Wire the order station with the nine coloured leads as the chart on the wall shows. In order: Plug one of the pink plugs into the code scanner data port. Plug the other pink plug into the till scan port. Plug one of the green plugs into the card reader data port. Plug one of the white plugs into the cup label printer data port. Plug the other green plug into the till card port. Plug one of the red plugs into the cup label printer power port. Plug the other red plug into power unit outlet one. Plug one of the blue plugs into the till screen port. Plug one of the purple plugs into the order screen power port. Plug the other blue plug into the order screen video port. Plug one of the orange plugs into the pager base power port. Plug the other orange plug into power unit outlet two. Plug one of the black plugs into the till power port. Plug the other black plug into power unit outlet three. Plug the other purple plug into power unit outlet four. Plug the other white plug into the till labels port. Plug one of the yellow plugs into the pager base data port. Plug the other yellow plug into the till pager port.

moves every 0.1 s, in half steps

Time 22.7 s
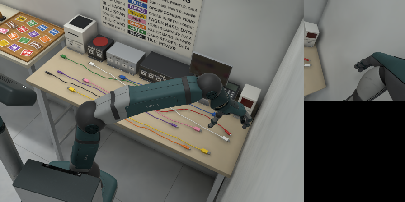C547 R580707417500600500599500510096t515488623i521606624m504606625e468684402

hold
R500496500
R500490500e500490500
R500480500e500478500
R500470500e500468500
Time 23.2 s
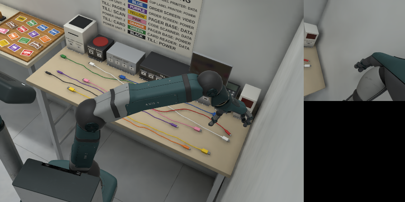C547 R580704417500600500599500510096t515488623i521606624m504606625e468681402

R500462500e500462500
R500454500e502458499
R500446500e504458501
R500452500e503458501
R500458500e500458500
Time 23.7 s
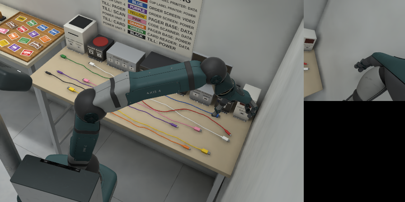C547 R580691417500600500599500510096t515488623i521606624m504606625e469671402

R500460500e500458500
R500458500e500458500
R500458500e500458500
R500460500e500458500
R500458500e500458500
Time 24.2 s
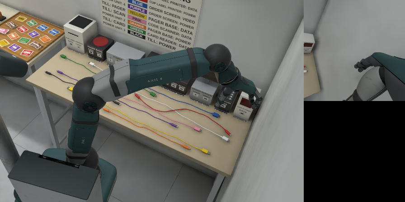C547 R580680417500600500599500510096t515488623i521606624m504606625e469659402

R500456500e500458500
R500460500e500458500
R500460500e500458500
R500458500e500458500
R500456500e500458500
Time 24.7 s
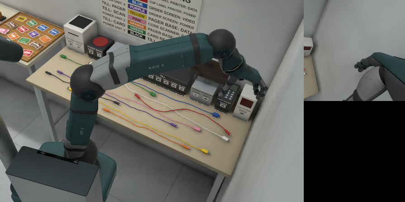C547 R580668417500600500599500510096t515488623i521606624m504606625e469648402

R500458500e500458500
R500460500e500458500
R500460500e500458500
R500458500e500458500
R500458500e500458500
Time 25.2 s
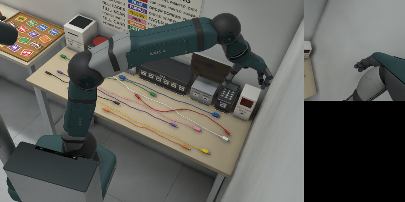C547 R580658417500600500599500510096t515488623i521606624m504606625e469636402

R500460500e500458500
R500464500e498458501
R500470500e496458499
R500480500e496470499
R500490500
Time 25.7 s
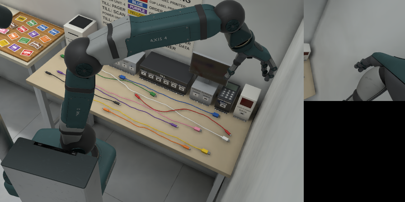C547 R580649417500600500599500510096t515488623i521606624m504606625e468626402

hold
hold
hold
R491504516500496500500
R483510536500494500500
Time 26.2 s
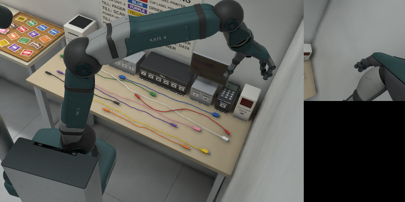C547 R580650419500600500599500511096t515488623i521606624m504606625e467626402

R473518554503490501500
R466526570503486501500
R458536585503484501500
R452542598503480503500
R449544606503478503500
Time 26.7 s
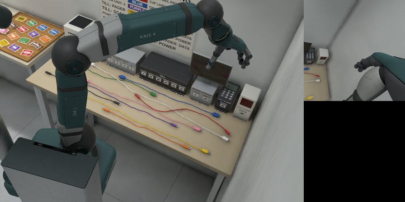C547 R569659440498600502596501527096t515488623i521606624m504606625e461625402

R448546608503478503500
R446546611503478503500
R445546611503478503500
R440548611503478503500
R432548607503478503500
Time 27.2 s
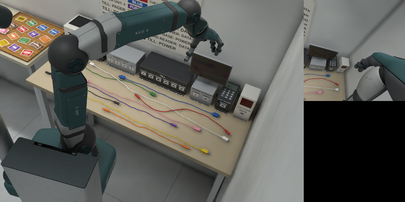C547 R556671465495600504590503545096t515488623i521606624m504606625e458625402

R420548597503478503500
R409548584503478503500
R402548576503478503500
R399546575502478506500
R397546573502476506500
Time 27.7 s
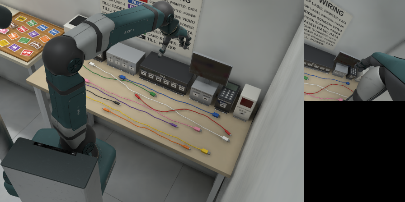C547 R531685488491600504577505564096t515488623i521606624m504606625e456625401

R397548573501476504500
R396548572501476504500
R396548572502476506500
R393550564502478506500
R387550553502478506500
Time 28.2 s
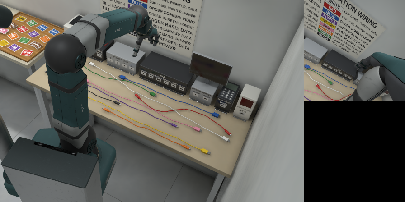C547 R505698505487599502561506579096t515488623i521606624m504606625e456625403

R382550538501476504500
R379550525501476504500
R376550517502478506500
R376550515500478506500
R378550514499476504500
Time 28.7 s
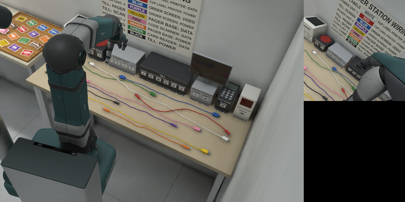C547 R474712511484599499542508590096t515488623i521606624m504606625e456625403

R377550513499474504500
R374550511499476504500
R375550507499476504500
R377550495499476504500
R379552482499476504500
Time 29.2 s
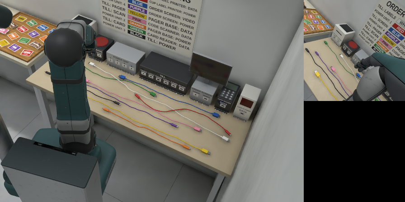C547 R443725511482598494520510598096t515488623i521606624m504606625e455625410

R381552466498476505500
R383552457498476505500
R385550452498476505500
R386550450498476505500
R386552450498474505500
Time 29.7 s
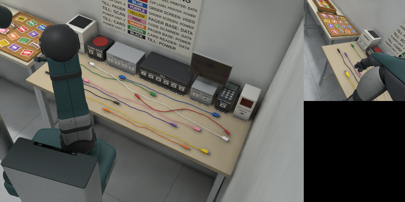C547 R414739500481597488497512599096t515488623i521606624m504606625e451626415

R386552450498474505500
R389552445497474503500
R392554437497474503500
R403554425497476503500
R416554414497476503500
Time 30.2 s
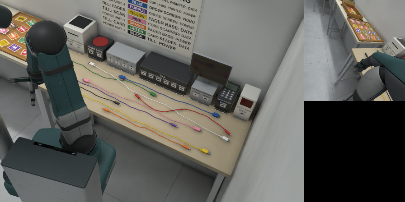C547 R389754483483597481474515595096t515488623i521606624m504606625e441629423

R422552407497476503500
R425552404497476503500
R424554402497474503500
R427552403497474503500
R434548411496476501500
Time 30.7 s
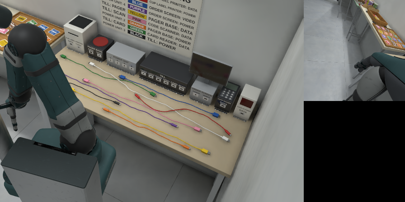C547 R370767459487596475452516586096t515488623i521606624m504606625e426634425

R441544419496480501500
R450536433496484501500
R459528447496486501500
R475516466
hold
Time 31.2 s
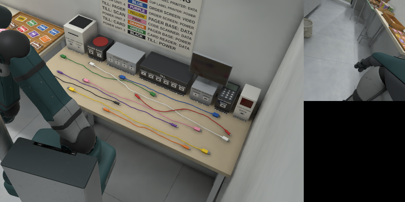C547 R361775446490595471442518579096t515488623i521606624m504606625e415639424

hold
R499500498
hold
hold
B500500504
B500500516
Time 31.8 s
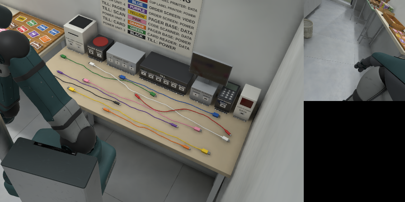C547 R360775446490595471442518579096t515488623i521606624m504606625e414639424

B500500527
R499500498 B500500527
B501500514
B510500503
B525500499
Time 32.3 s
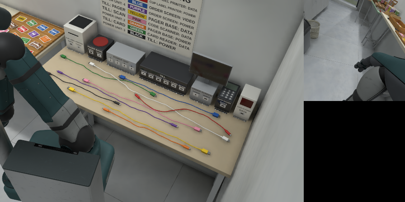C547 R357775440492595471437518575096t515488623i521606624m504606625e412639423

R502500506 B539500499
B544500499
B540500500
B527500500
hold
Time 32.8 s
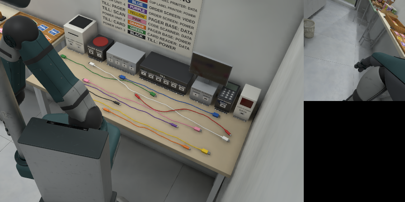C547 R361775460492595470437518575096t515488623i521606624m504606625e416639442

B501500496
B499500491
B500500484
B500500478
B500500472
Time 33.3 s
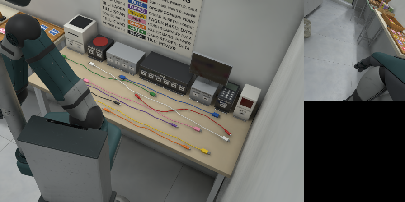C547 R364775465490595471440518578096t515488623i521606624m504606625e418639444

B500500467
R501500502 B500500461
B500500456
B500500451
B500500447
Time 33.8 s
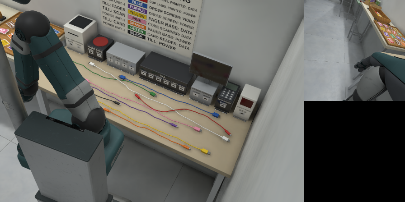C547 R372775477487595472451518585096t515488623i521606624m504606625e424639449

B500500442
B500500437
R503500501 B500500433
B500500430
B500500427
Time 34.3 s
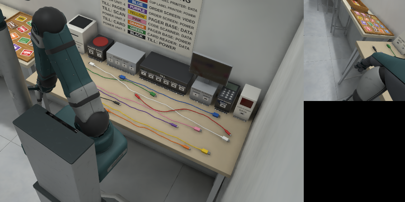C547 R390775494481595476472518594096t515488623i521606624m504606625e435639456

B500500424
B500500421
B500500418
B500500417
B500500416
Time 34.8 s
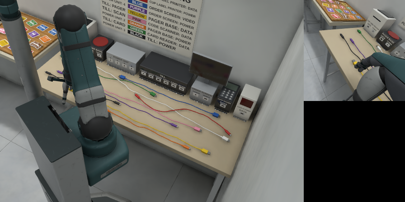C547 R422775510474595484504518598096t515488623i521606624m504606625e450639460

B500500414
B500500413
B500500413
B500500414
B500500415
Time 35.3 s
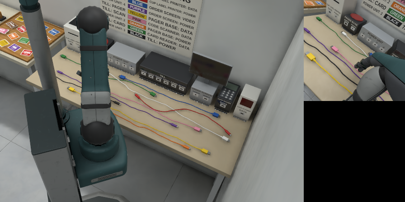C547 R457775516470595493535518592096t515488623i521606624m504606625e467639458

B500500416
B500500417
B500500419
B500500421
B500500424
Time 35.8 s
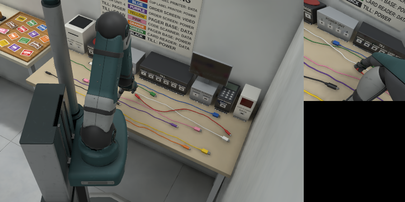C547 R490775510469595502561518577096t515488623i521606624m504606625e482639452

B500500427
B500500430
B500500434
B500500439
B500500443
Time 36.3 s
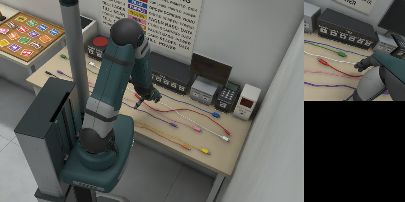C547 R515775498471595510579518559096t515488623i521606624m504606625e493639444

B500500448
B500500452
B500500457
B500500463
R498500501 B500500468
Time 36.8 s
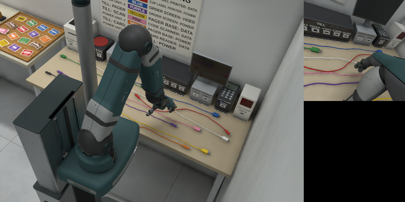C547 R529775487473595515587518545096t515488623i521606624m504606625e499639437

B500500474
B500500480
B500500486
R500498500 B500500491
hold
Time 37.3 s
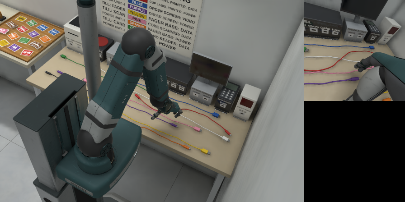C547 R535775481474595517591518538096t515488623i521606624m504606625e501639434

R500500500
hold
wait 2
Rm500497500
Ri498500500m500480498
Ri496500500m500453483
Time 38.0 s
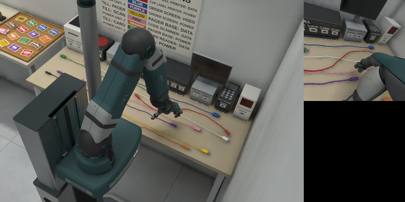C547 R535775481474595517591518538096t515488623i521606624m504601625e501639434

Ri495500500m502443459
Rm502459454
Ri498500500m502483466
hold
Rm500499495
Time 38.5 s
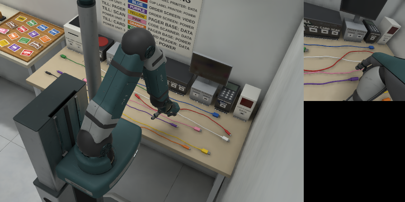C547 R535775481474595517591518538072t515488623i516605624m506544576e501639434

Rt500502501i499498501
R510500498500514511500t500511501i499489501m500500499
R522500496496534523500t500511501i500489501
R532504495494546532500t500513501i500486501
R536506493493552532500i500488500
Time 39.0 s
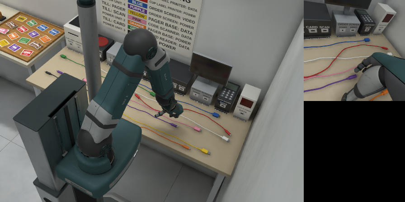C547 R539775481465591521593532518055t515498625i515593625m506544574e503640434

R538508493493554532500t500505499i500488500
R538508493490554531500t500503498i500489500
R537510491487554530500t500507499i500488500
R536508493487554528500t500511500i500488500
R536508493485554524500t500511500i500495500
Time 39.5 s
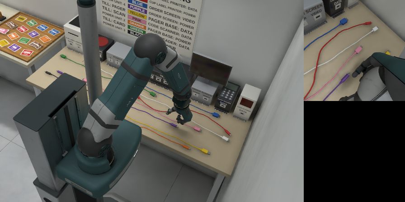C547 R548777480454582534576556468035t515509624i515574626m506544574e511645436

R534508494483556523500t500511500i500494500
R534508494481556524500t500510500
R535508496478554523500t500506500i500498500
R533508497478554521500t500509498i501488497m500500499
R531506497475554518500t500504500i500499500m501500500
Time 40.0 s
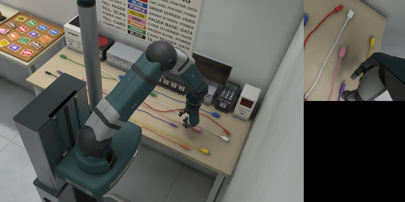C547 R557779479457580543536558427018t515523624i516568625m506544574e519654439

R532506499472554517500t500509498i501490498m500500499
R532508501469552515500t500498501i499505501
R532508501467550514500t499499501m499500500
R532506501464550513500t500497501m500500501
R534506500462548512500
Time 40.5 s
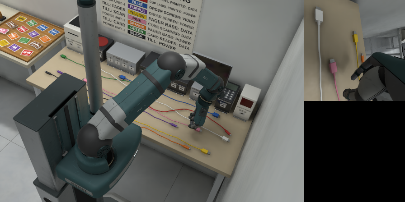C547 R566781478466586537486534407016t515525625i515567625m506544574e529669444

R534508500461548510500
R532512501460544508500
R527518503460538506500
R515516501472526504500
R506510500
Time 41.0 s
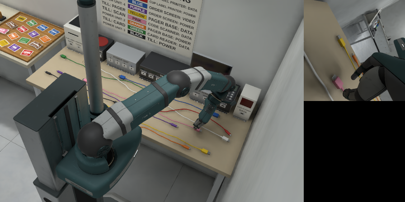C547 R574785478470594517451500413016t515525624i515568625m506544574e536693449

hold
hold
R504514501499504496500
R506526500496508495500
R504528501499506496500
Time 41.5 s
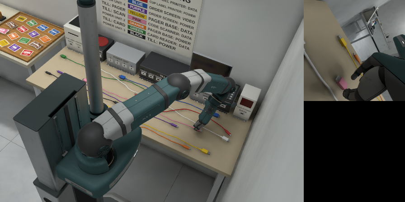C547 R575788478472595516448499415016t515525624i515568625m506544574e537696449

R502524499
R500520500
R500516500500500500500
hold
hold
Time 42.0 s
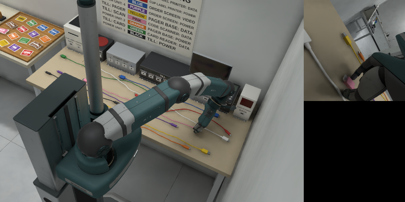C547 R576792478474595516447500415016t515525624i515568625m506544574e537700449

Rt500505500i500496500
hold
Ri500495500
R498504501t500505500i500495500
Ri501495500
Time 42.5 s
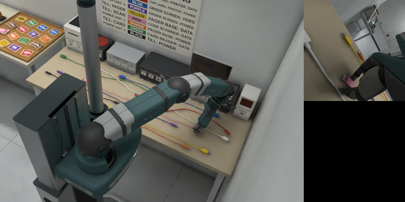C547 R575792478473595516447500415008t515531624i515564626m506544574e537700449

Rt501504500i501494500
Rt501504500i501494500
Rt500505500i501493500
Rt500503499i501494498m500500499
Rt501508497i502490496m500500497
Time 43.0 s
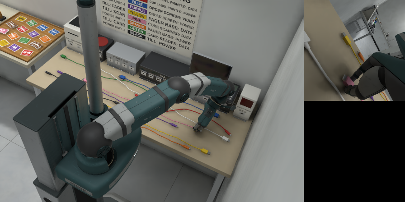C547 R575792478473595516447499415005t515533625i515562627m506544574e537700449

R500504500t501511496i502486495
R500500500m500500497
R500494500t501512496m500500497
R500484500t501510497i502489497m500500497
R501476497t500506498i501493498m500500497
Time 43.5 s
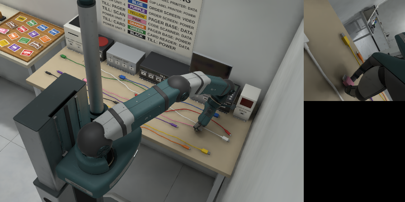C547 R575791478473595516447500415004t515534624i515560626m507544570e537699449

R501472497t500505499i501494498m500500497
R500474500m500500497
R500484500
R500492500
hold
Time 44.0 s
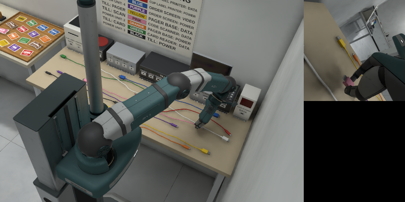C547 R575786478473595516447500415005t515532625i516560626m507544566e537695449

hold
R505490492507500495500
R514480480515500488500
R531478463523500481500t501507498
R547484453528500473500t501509498i501493498m500500499
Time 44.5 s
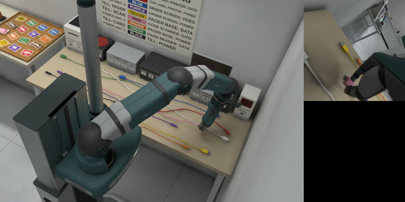C547 R581782473484594528448516416005t515533624i516560626m507544566e536684444

R559488451533498467500t501510497i501492497m500501498
R564488453531496463500t501511497i501490497
R565486455528496460500i502489497m500501498
R562488460524496460500t501512496i502488496
R554492468519496463500
